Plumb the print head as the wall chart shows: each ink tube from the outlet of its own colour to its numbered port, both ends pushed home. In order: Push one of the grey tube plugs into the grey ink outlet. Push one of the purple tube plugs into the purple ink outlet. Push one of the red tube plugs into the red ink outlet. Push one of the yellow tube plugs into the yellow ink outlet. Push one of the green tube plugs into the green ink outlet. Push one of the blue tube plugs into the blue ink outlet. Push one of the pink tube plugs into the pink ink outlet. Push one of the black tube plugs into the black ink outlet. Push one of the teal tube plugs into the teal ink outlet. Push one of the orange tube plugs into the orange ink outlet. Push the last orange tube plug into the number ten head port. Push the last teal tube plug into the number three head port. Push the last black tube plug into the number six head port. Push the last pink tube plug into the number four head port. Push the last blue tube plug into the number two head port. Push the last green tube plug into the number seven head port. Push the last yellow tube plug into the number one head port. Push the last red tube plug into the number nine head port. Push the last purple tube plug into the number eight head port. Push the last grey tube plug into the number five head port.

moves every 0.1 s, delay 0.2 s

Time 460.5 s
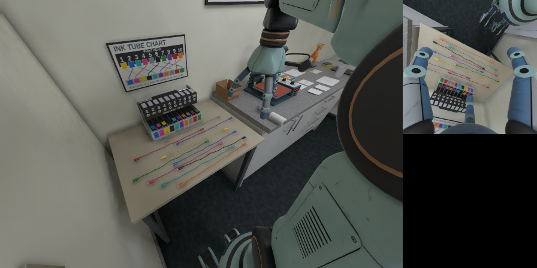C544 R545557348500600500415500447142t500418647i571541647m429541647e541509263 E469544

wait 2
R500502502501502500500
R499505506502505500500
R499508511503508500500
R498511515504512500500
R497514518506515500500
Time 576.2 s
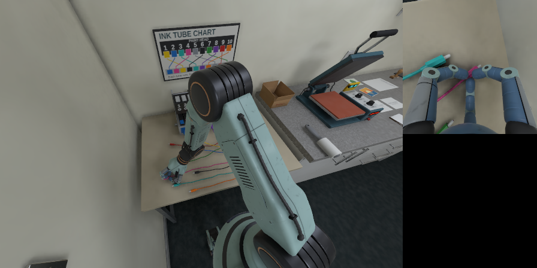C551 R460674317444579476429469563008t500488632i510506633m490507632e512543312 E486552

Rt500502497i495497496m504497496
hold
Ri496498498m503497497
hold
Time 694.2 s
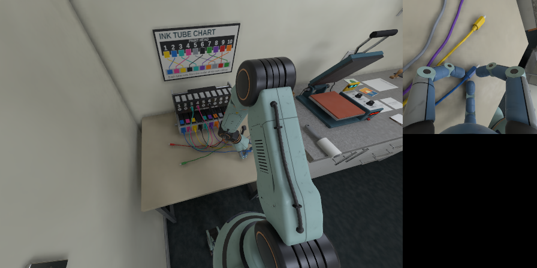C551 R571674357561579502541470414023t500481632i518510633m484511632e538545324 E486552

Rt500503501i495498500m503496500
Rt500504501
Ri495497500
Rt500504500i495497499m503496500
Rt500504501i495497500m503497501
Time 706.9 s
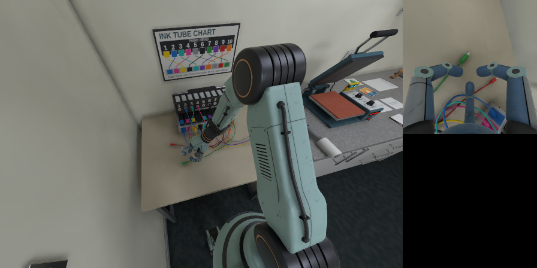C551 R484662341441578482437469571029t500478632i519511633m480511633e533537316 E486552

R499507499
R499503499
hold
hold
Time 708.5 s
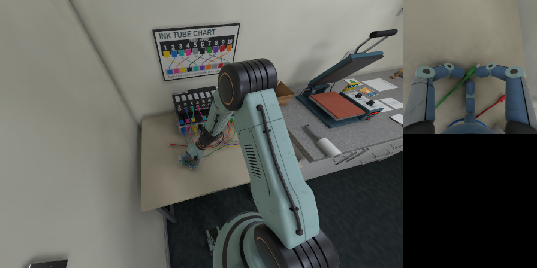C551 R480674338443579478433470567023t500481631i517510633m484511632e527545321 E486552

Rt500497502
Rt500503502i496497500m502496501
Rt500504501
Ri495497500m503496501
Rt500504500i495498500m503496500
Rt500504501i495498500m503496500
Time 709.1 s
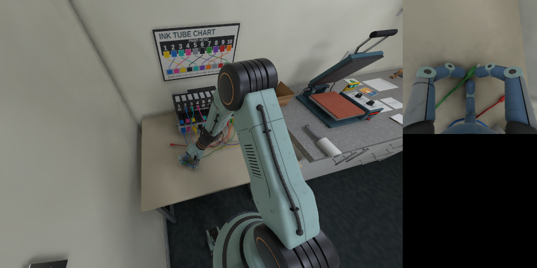C551 R480674338443579478432470567017t500484632i514508633m486510633e527545321 E486552

Ri495497500m503496500
Rt500504500i495497499m503496500
R499503500500500501500t500501499i497498498m502498499
Rt500503497i494497495m504496496
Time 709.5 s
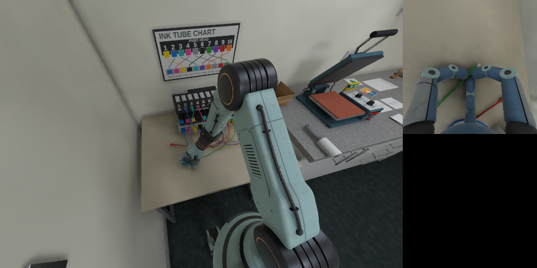C551 R480674338443579478432470567009t500488633i511506633m490507633e527545321 E486552

hold
Ri495498497
Ri498499500
hold
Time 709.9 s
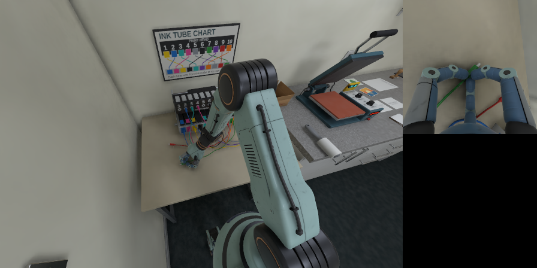C551 R480674338442579478433469567006t500488632i508505630m491507632e527545321 E486552

hold
R499500499
R499497499
R499493500i499499501
R500491500t500504498i498499500m504496497
R500491500t500505497i498498499m504496497
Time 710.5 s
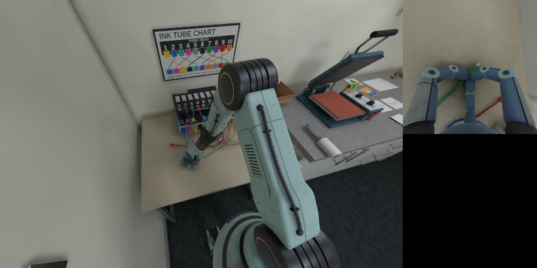C551 R480673337442579478433469567005t500488632i508504631m491506631e528544320 E486552

R500493500t500506497i497498498m505495496
Rt500506496i496497497m506494495
R500499500t500507496
Rt500507495i495497497m507493494
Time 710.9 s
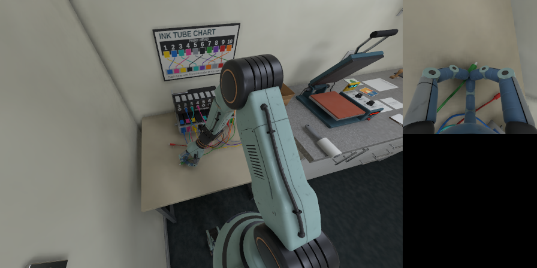C551 R480670337442579478433469567004t500489632i507504631m491507632e528542319 E486552

Rt500505497i495497496m506495495
Rt500506496i493497495m508494494
Rt500507496i493496495m509494494
hold
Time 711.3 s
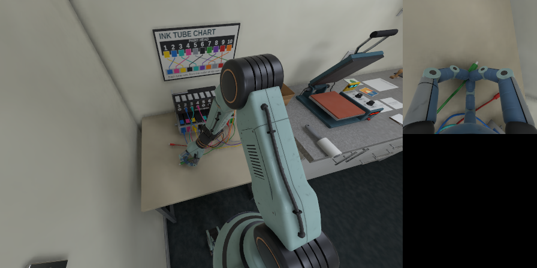C551 R480670337442579478433469567002t500490632i505503630m492506632e528542319 E486552

R502500498
R509499492500501500500t500507495i493496495m509493493
R516497485500503500500
R522496480500506501500
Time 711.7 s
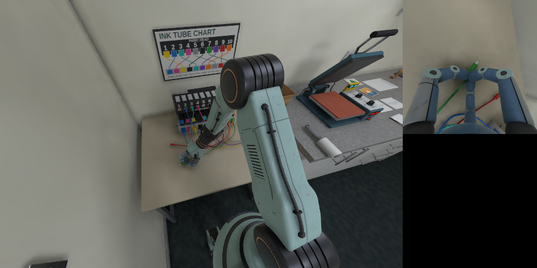C551 R482669336442579479433469568001t500490632i505503630m492506632e529541318 E486552

R526493479499510502500
R528489483499514502500
R527484492499517502500
R524479503499518502500
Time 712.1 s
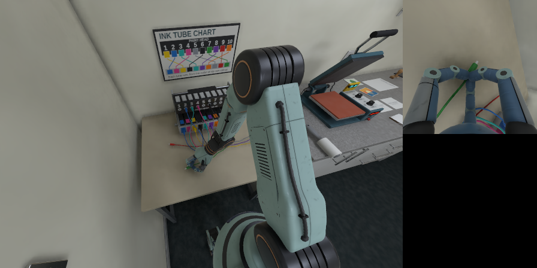C551 R492666328438577487445468577001t500490632i505503630m492506632e536535315 E486552

R520476512500518502500
R516475517500517503500
R514475521500517503500
R512476523500518502500
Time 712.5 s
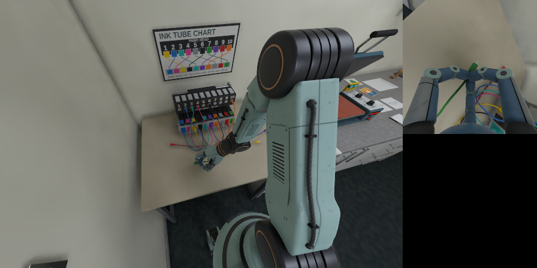C551 R501656333434575505469467589001t500490632i505503630m492506632e545526307 E486552

R510476524501518502500
R510477524501518502500
R510478525501518502500
R510478527501518503500
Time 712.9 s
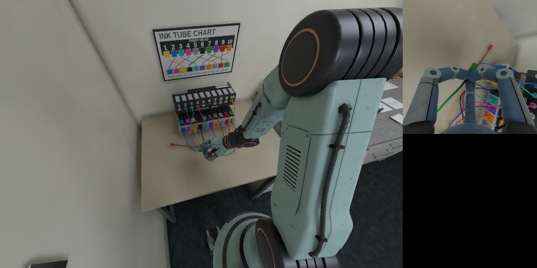C551 R507644345436572525498466594001t500490632i505503630m492506632e548520298 E486552

R510480527502517502500
R511482528502518502500
R511484530502518502500
R512486531502518502500t500509494i492495493m511492491
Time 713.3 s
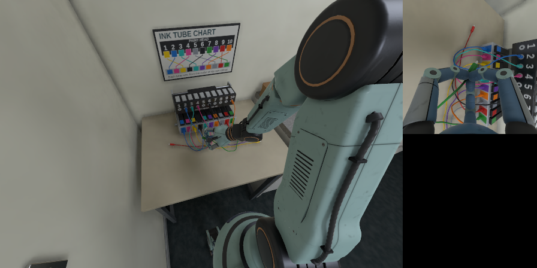C551 R511637356441570541521464591001t500490632i505503630m492506632e549516292 E486552

R512488530502518502500t500510494i490495493m512492490
R512491531502518501500t500511492i489494491m513491488
R512495532502518501500m514491488
R512498532503518501500t500511492m514490488
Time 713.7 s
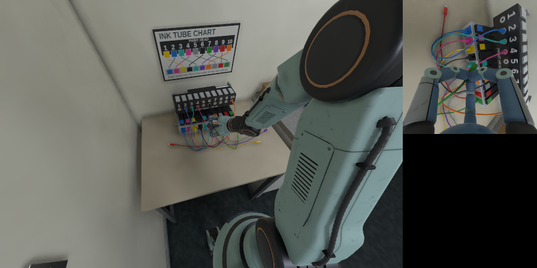C551 R517631370453567557546463581001t500491632i505503630m492506633e548515290 E486552

R512500533503518501500
R512502533503518501500
R511503533503517500500
R511504533503516500500
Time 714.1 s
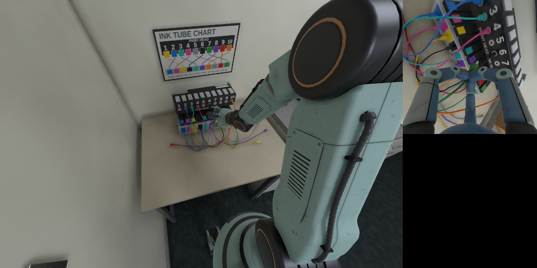C551 R523631387471563572569462562001t500491632i505503630m492506633e546518295 E486552

R508505532502514500500
R505505530501510500500
R503505526501506500500
R500505519
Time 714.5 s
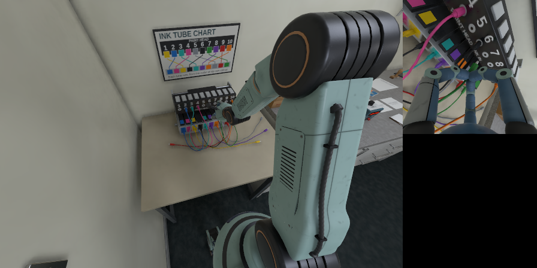C551 R527633399483562577578461549001t500491632i505503630m492506633e544523303 E486552

R499503512t500510493i490494492m513491489
R499501506t500508495i492495495m510492492
hold
R500501500
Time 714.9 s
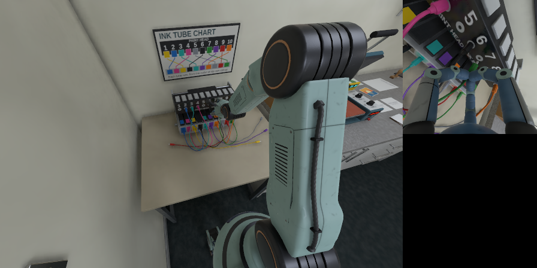C551 R527634405485561577579461547001t500491633i505503631m492506633e543526307 E486552

Ri492495494
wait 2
R499501501
R499502502501501500500
R499502503
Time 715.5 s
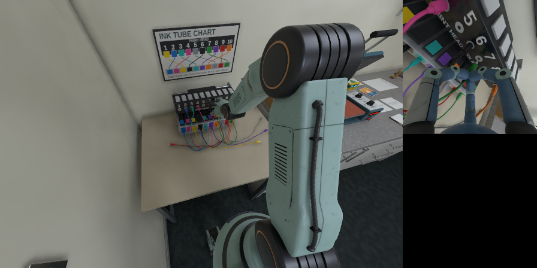C551 R527634405485561577579461547001t500491633i505503631m492506633e543526307 E486552

R499500503
R499499505
R498500506
R498500507
